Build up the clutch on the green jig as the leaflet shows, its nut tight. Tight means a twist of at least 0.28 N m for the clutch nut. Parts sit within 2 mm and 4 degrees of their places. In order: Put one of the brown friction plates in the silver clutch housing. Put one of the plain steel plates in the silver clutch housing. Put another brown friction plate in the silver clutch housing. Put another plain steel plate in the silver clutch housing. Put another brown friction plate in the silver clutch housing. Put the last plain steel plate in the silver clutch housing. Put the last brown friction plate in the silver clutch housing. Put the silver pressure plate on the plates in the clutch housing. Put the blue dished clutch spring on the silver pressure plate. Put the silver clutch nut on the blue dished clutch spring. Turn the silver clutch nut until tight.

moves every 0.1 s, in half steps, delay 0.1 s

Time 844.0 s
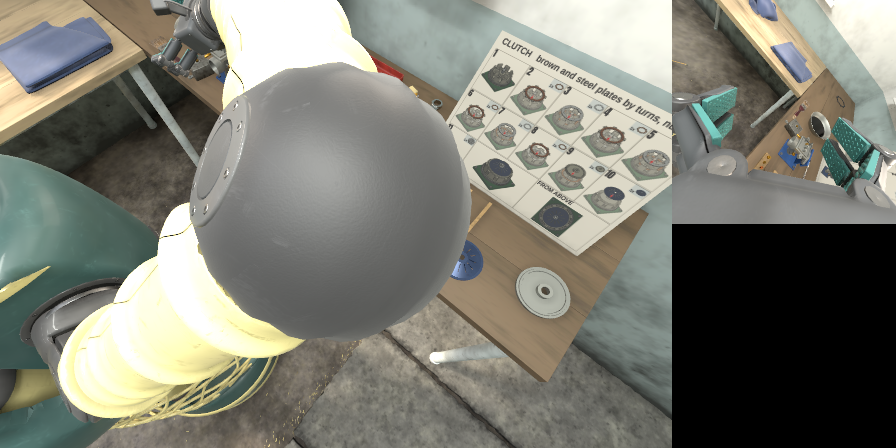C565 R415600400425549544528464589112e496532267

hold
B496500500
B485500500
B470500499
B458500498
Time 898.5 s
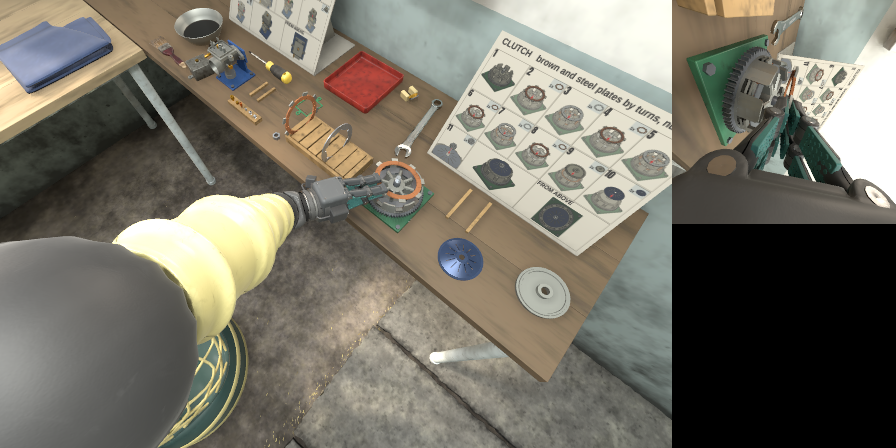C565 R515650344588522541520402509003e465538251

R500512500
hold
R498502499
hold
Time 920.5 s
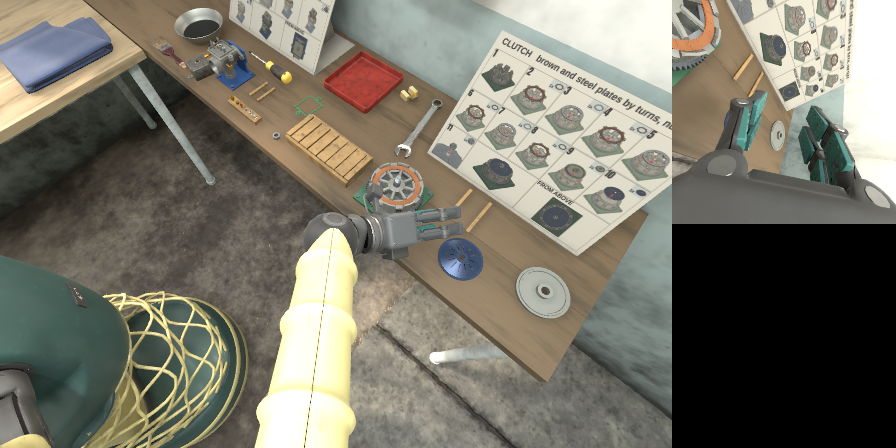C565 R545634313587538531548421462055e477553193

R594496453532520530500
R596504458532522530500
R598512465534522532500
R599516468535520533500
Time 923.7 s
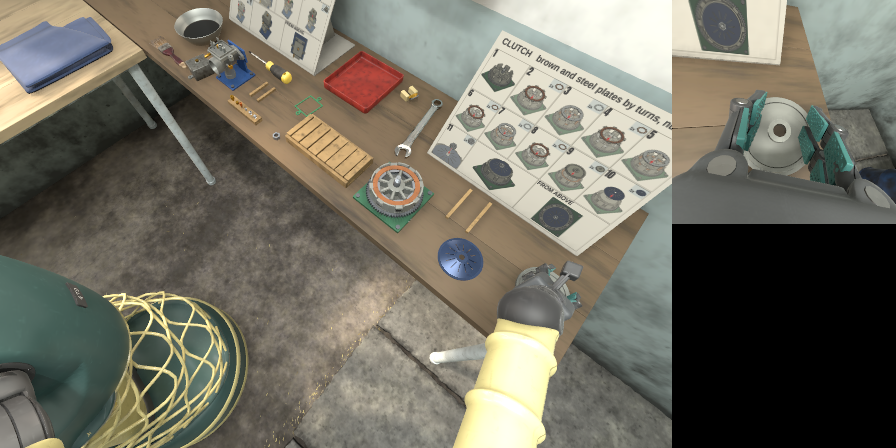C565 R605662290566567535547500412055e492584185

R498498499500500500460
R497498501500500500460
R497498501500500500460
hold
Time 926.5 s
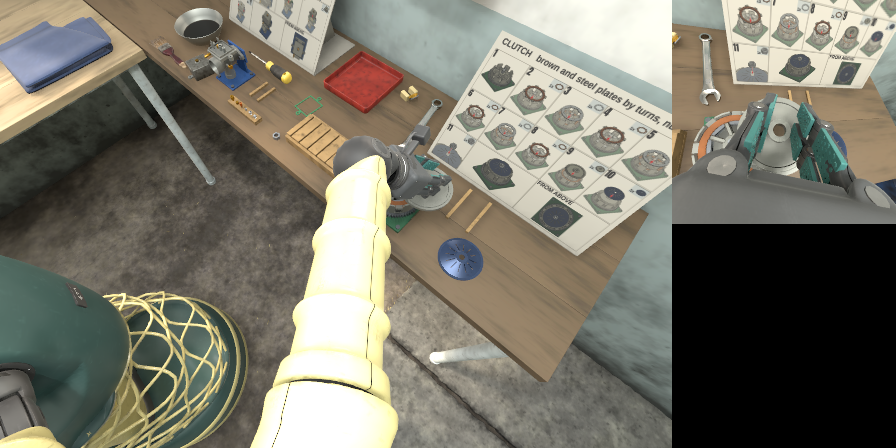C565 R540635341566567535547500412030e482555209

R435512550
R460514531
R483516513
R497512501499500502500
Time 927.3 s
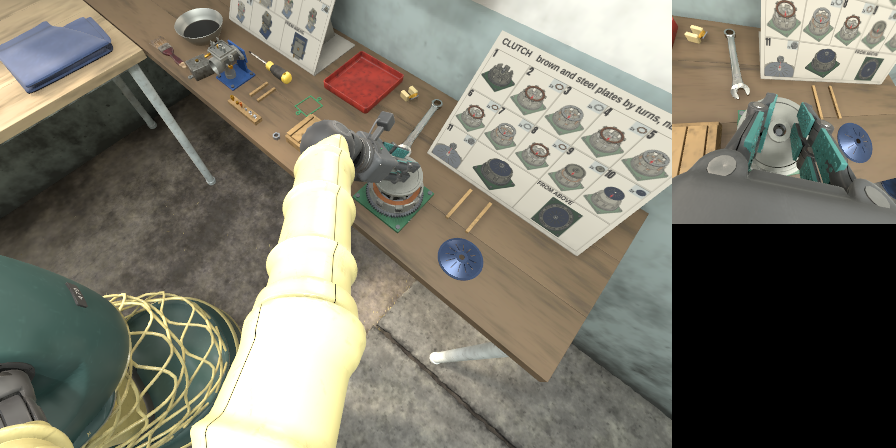C565 R529639350565567535547500412030e481552221

hold
hold
hold
hold
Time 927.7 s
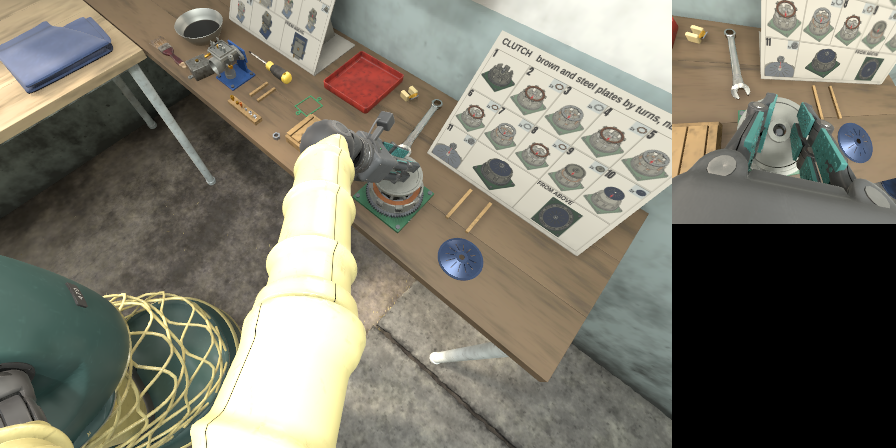C565 R529639350565567535547500412030e481552221

hold
hold
R501500498
R503504499
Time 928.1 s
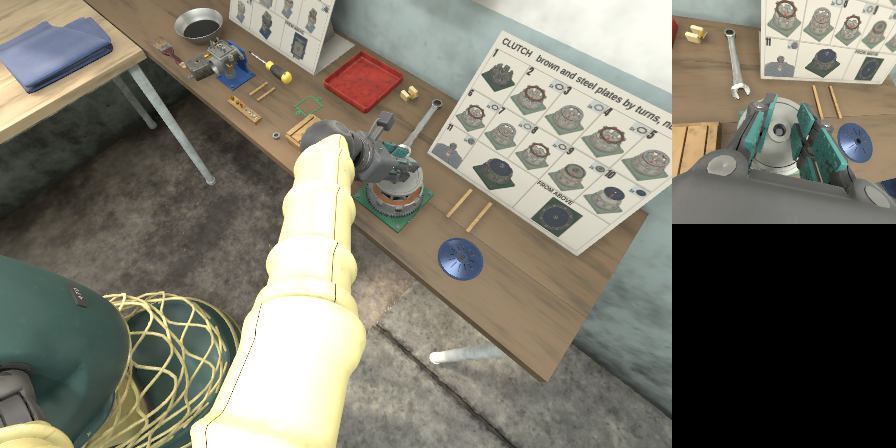C565 R529639350565567535547500412030e481552221

R504508499
R503510499
R500508500
R498508499501500498500
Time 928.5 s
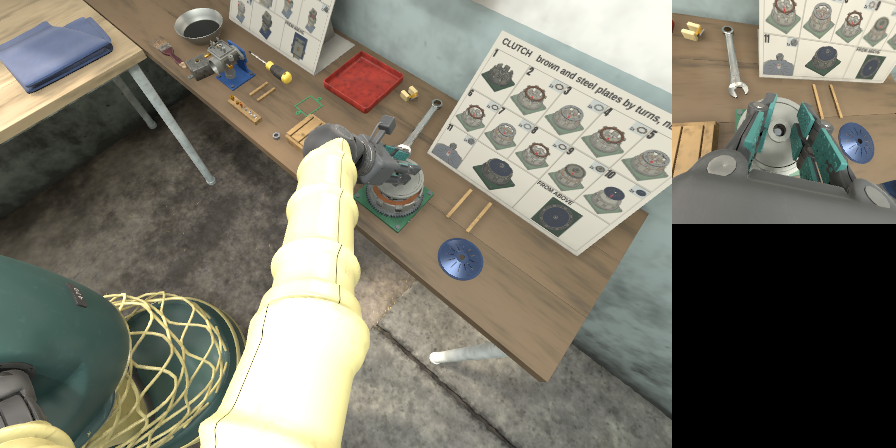C565 R530641350565567535547500412030e481553221

R497508501
R500510500
R500510500
R498510499
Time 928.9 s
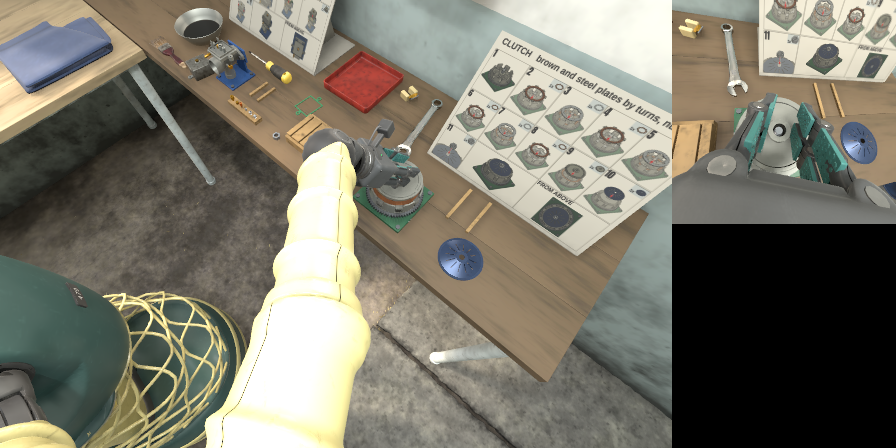C565 R530643350566567535547500412030e482554221

R497510501
R499510502
R500510500
R498508499
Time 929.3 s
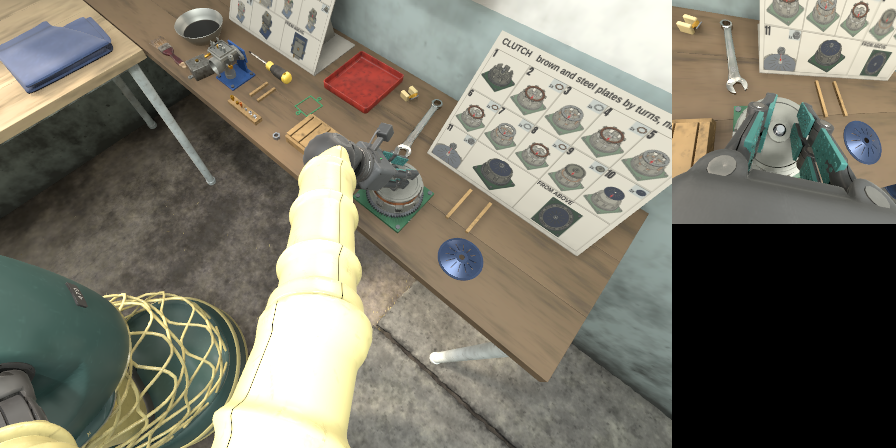C565 R530646350566567535547500412030e483555222

R498508499
R500508500
R500510500
R498510499
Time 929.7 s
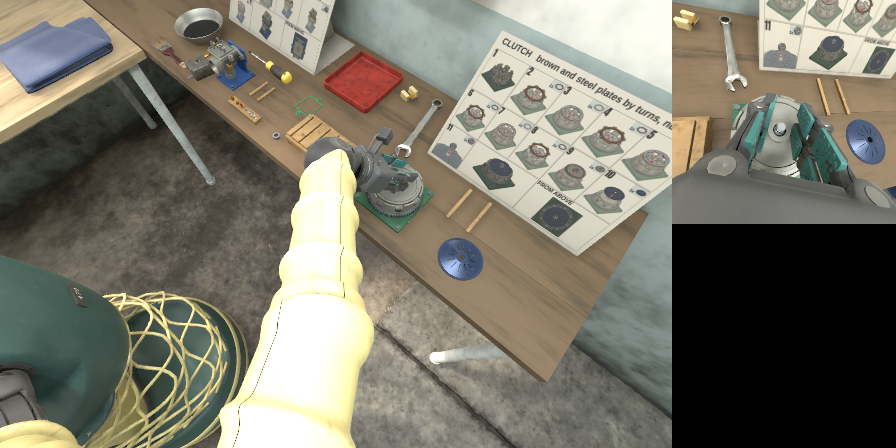C565 R530648350566567535547500412030e483556223

R498508499
R500500500500500500500
hold
hold
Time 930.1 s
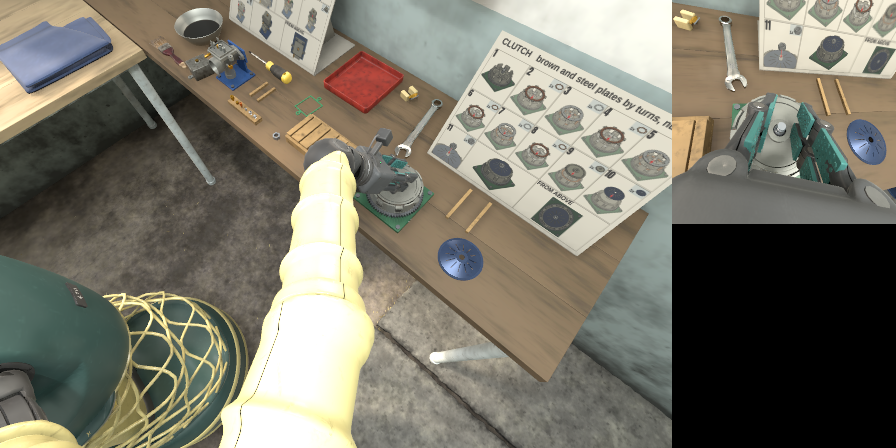C565 R530648350566566535547500412030e483556223

R497500501
hold
hold
R500500500499500502515
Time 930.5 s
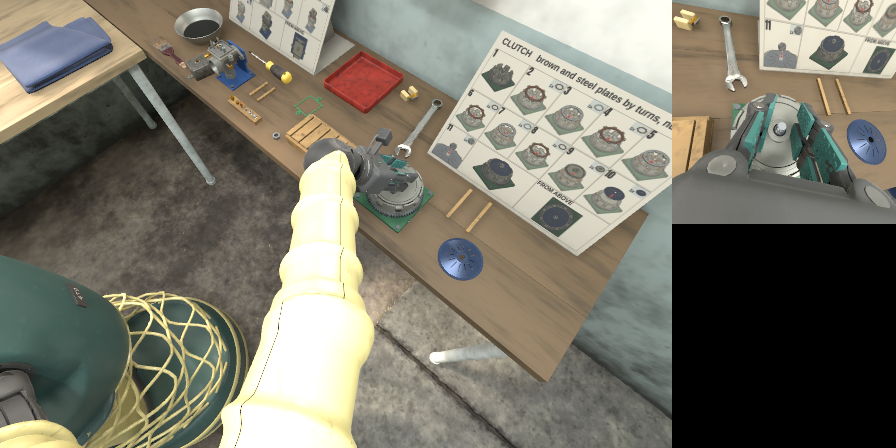C565 R529648350566566535547500412030e483556223

hold
R498500499
hold
hold
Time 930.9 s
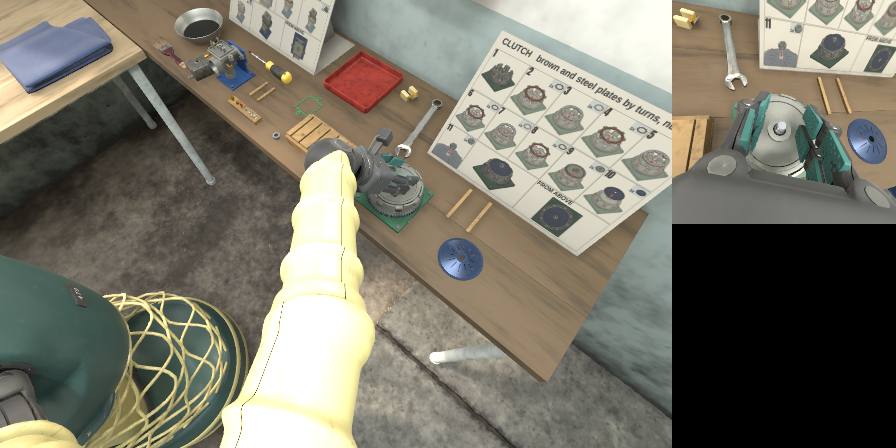C565 R529648350566567535547500412045e483556223

R500492500
R498484499500500500540
R499466496500500500540
R501444490500500500540
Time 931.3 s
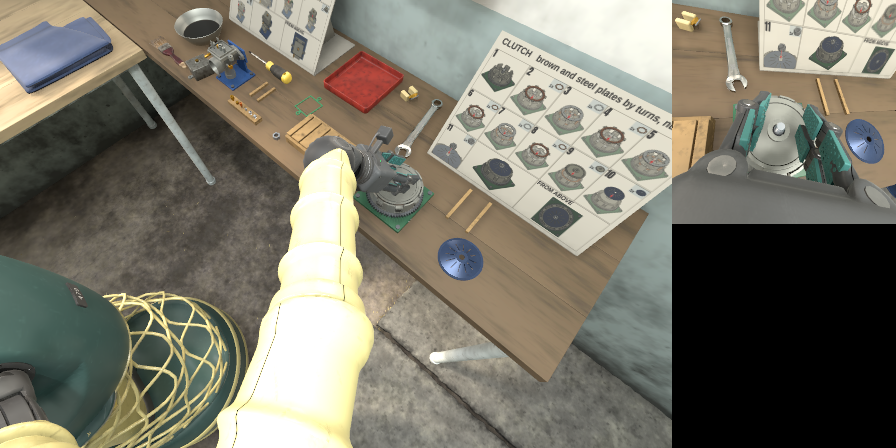C565 R529646350565567535547500412048e483555222

R520442471500498500540
R549456447500498500531
R569478430500496500500
R578494425500496500500
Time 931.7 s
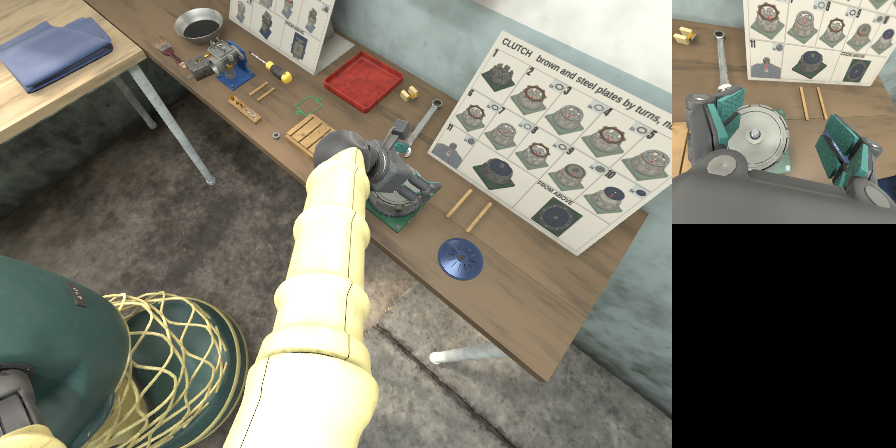C565 R536635341565567536548500412110e481553212

R578506425500496500500
R575520426500496500500
R572536429500496500500
R569548432500496500500
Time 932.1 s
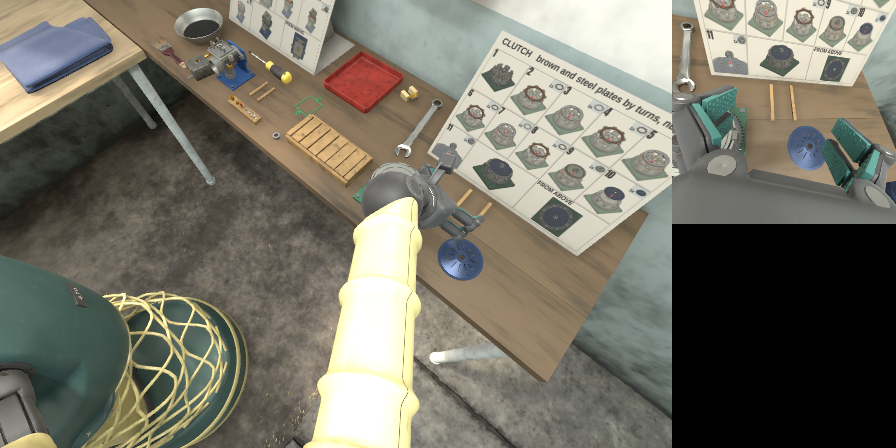C565 R553638325563567538551500414112e483560195

R557554443500496500500
R542556455
R529550470
R516540484
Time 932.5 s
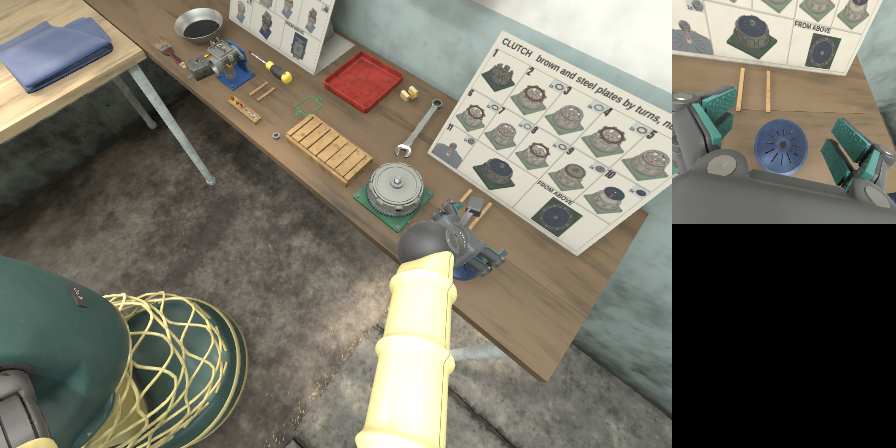C565 R565650313562568540553500415112e486570186

R506526494
R501512498
hold
R497500501500498500500
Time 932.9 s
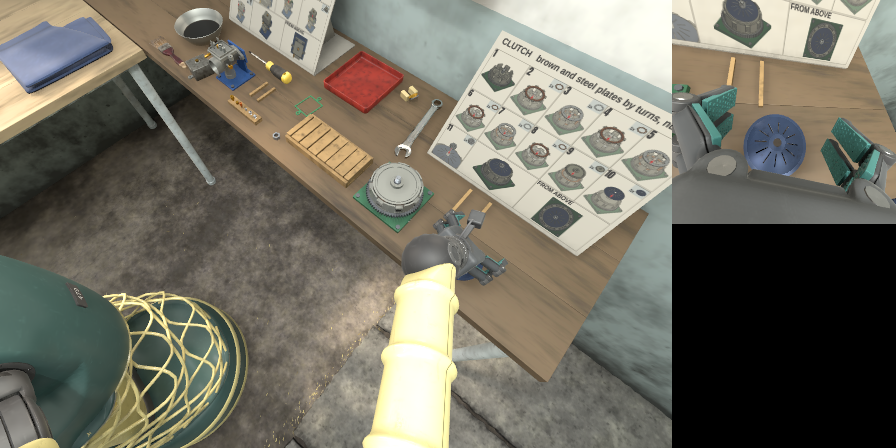C565 R567655311562567539553500415112e487573185

hold
hold
hold
hold
